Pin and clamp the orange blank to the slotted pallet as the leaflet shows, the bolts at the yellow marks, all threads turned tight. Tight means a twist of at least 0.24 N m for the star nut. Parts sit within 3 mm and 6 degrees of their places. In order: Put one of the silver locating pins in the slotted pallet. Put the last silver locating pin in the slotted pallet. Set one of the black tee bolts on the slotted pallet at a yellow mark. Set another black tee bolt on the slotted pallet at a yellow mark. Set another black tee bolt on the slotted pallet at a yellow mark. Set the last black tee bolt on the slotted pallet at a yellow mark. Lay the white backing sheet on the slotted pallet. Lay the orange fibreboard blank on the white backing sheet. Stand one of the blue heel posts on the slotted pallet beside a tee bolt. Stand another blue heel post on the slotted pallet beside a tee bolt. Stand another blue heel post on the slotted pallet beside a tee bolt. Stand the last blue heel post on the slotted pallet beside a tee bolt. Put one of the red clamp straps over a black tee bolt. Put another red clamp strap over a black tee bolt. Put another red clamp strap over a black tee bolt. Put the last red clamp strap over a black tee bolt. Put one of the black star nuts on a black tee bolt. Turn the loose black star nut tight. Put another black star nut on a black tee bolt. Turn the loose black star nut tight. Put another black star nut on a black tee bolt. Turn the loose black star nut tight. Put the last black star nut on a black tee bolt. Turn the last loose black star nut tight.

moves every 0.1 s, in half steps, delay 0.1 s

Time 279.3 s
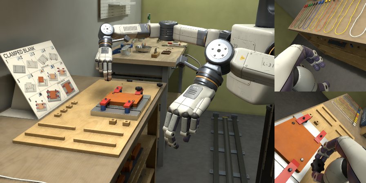C517 R468594599502600497519496402025t515528624i524568625m507568625r490543556l478542551e534545651 L529586422496600499572504569032t515477624i523430626m506430625r490460566l478461559e625550405

R504488376500402498500e417498340
R504488384500408498500e434494331
R505490398502420498500t503526490i498487496m499488495
R504496421502438498500
R504508448500458498500
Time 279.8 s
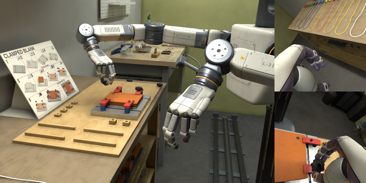C517 R469592572505600500580496441025t515528624i524568625m506568625r490543556l478542551e519544611 L529586422496600499572504569032t515477624i523430626m506430625r490460566l478461559e625550405

R502520472500474500500
R500528490
R498524498
Rt503527490i498486496m500487495
R500502500
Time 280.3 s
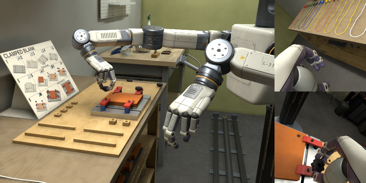C517 R469596568505600500587495450025t515528624i524568625m506568625r490543556l478542551e518547603 L529586422496600499572504569032t515477624i523430626m506430625r490460566l478461559e625550405

hold
hold
hold
hold
R500514500
R500528500
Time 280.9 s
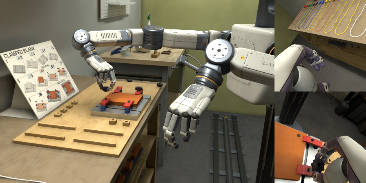C517 R469597568505600500587496450025t515528624i524568625m506568625r490543556l478542551e518548604 L530586422496600499572504569032t515477624i523430626m506430625r490460566l478461559e625550405

R500538500
R498534500
R500526500
R500518498
hold
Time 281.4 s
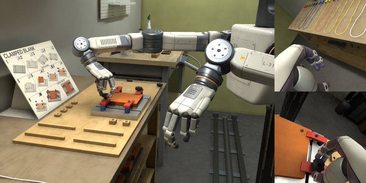C517 R469605568505600500587495450025t515528624i524568625m506568625r490543556l478542551e518552603 L530586422496600499572504569032t515477624i523430626m506430625r490460566l478461559e625550405

R500502500
hold
hold
hold
R500502500500540500500e504494564 Le500502500
R500502502500582500500
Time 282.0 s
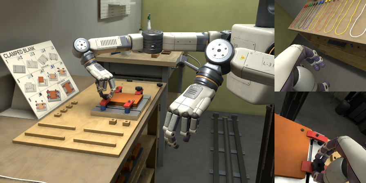C517 R469605568505600500586496449025t515528624i524568625m506568625r490543556l478542551e518552607 L530586422496600499572504569032t515477624i523430626m506430625r490460566l478461559e625551405

R501502506498608500500e528490664
R503502505496616499500
R503502503498618500500e556478642
R504502501498618500500
R502502498498606502500e548462585
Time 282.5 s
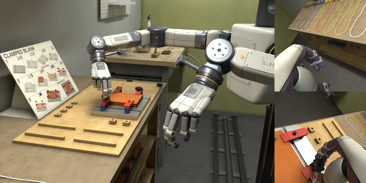C517 R469605568503600497509496400025t514528624i524568625m506568625r490543556l478542551e529547642 L530586422496600499572504569032t515477624i523430626m506430625r490460566l478461559e625551405

R502502498496590501500
R502502500498578502500
R502502498498572500500e520436513
R502502498500564500500
R502502498500560500500e506458493
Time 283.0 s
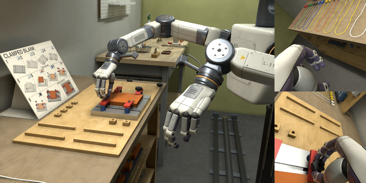C517 R470605568499600494440495420025t514528624i524568625m506568625r490543556l478542551e535533649 L530586422496600499572504569032t515477624i523430626m506430625r490460566l478461559e625551405

R502502498500558500500e502494500
R500502498500562500500e495526503
R498502500500574500500e487532493
R498502500500586500500
R498502498500598500500t505526491m500487496
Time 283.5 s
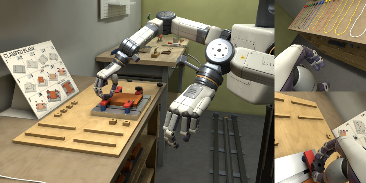C517 R470605568496600495406495465025t514528623i524568625m506568625r490543556l478542551e533536648 L530586422496600499572504569032t515477624i523430626m506430625r490460566l478461559e625551405

R499502496500610500500
R498502498502618500500e451496401
R498502498502622500500
R498502498502622498500e459508384
R498502498500622498500
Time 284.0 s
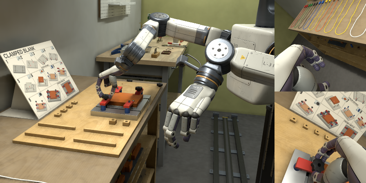C517 R470605567493600500418495557025t515528624i524568625m506568625r490543556l478542551e522536625 L530586422496600499572504569032t515477624i523430626m506430625r490460566l478461559e625551405

R498502498502622498500t504525491i498487496m500488495e475512384
R498502498503622497500e486500382
R500502498501606496500e494490398
R500500498500572498500e501494434
R500500500500540498500t502513496i499493498m500494498
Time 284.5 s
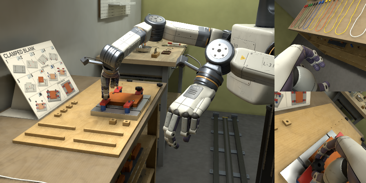C517 R469605567497600505502495600025t515528624i524568625m507568625r490543556l478542551e519537601 L530586422496600499572504569032t515477624i523430626m506430625r490460566l478461559e625551405

R500500500500518498500t499500500i500499500m500499500
Rt500498500i500502500m500502500
R502500500500500500500t500496500i500504500m500504500
Rt501494500i500506500m500506500r500499502l500499501
R500500500t501494500i500506500m500506500r500498506l501497503
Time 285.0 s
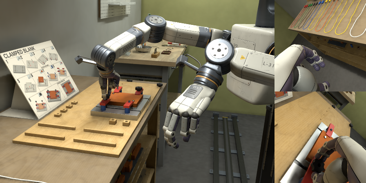C517 R469605567498600506513495599032t515524624i524571625m507571625r490543556l478542551e519537599 L530586422496600499572504569032t515477624i523430626m506430625r490460566l478461559e625551405

Ri500502500m500502500r500499504l500498504
Rt500499500r500497504l501498506
R500502500498474498500r500499505e503480513
R500500502497428495500l501500504
R502498502497392495500l500500502
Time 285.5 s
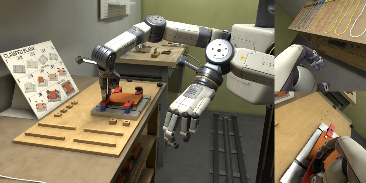C517 R469605567499600504492496600040t515520624i524574625m507574625r490540564l479539558e519534602 L529586422496600499572504569032t515477624i523430626m506430625r490460566l478461559e625551405

R503498503498378498500r500500502l500500502e518458594
R503500503500376500500r500500501
R502500502500378500500e529474605
R502500500500376500500
R502500500500376500500e540498612
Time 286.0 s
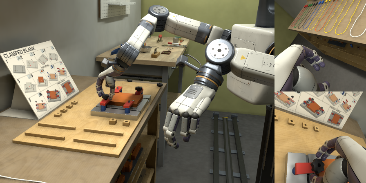C517 R470605567497600502414496550039t515520624i524574625m507574625r490540566l478539560e526527627 L530586422496600499572504569032t515477624i523430626m506430625r490460566l478461559e625551405

R502500502498384500500
R499498504498398500500e537508580
R497500503498408500500e530502556
R498500502498420500500e523496536
R495500503498432500500
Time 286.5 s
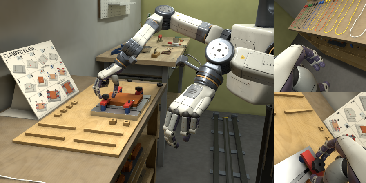C517 R470605567497600500408498460039t515520624i524574625m507574625r490540566l479539560e534527645 L530586422496600499572504569032t515477624i523430626m506430625r490460566l478461559e625551405

R495498503498440502500
R495498503498440502500e504550528
R496500501498438500500e498580526
R497502503500434500500e494592517
R498502502500430500500
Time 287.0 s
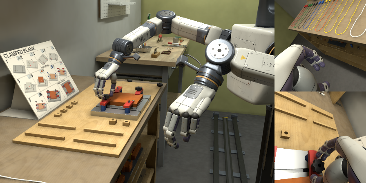C517 R470605568498600497442497418039t515520624i524574625m507574625r490540566l479539560e534541650 L530586422496600499572504569032t515477624i523430626m506430625r490460566l478461559e625551405

R500500500500428500500
R498500498500418500500
R498500500500404500500
R496502499500392500500e451526407
R496502499500384500500
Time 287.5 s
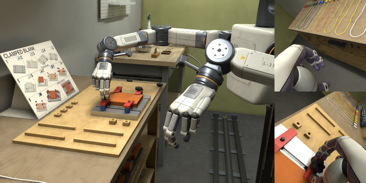C517 R469605568501600497521497402039t515520624i524574625m507574625r490540566l479539560e526552638 L530586422496600499572504569032t515477624i523430626m506430625r490460566l478461559e625551405

R497500497500378500500
R499500496502376500500e457500328
R501500496502396500500
R500496498504428501500i500499500m500499500
R500498502504462501500t500511500i500489500m500489500
